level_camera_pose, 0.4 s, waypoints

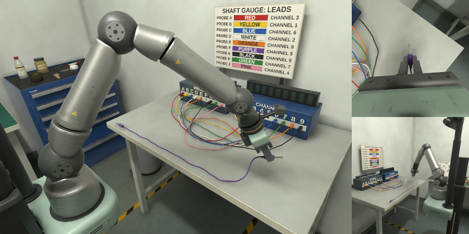R 261 463 562, 47 88 0, -4 2 -100, 13. Base. Camera 557, -4 47 88, 100 7 0
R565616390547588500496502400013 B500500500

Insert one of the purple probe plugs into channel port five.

R566617413544587520539501408000
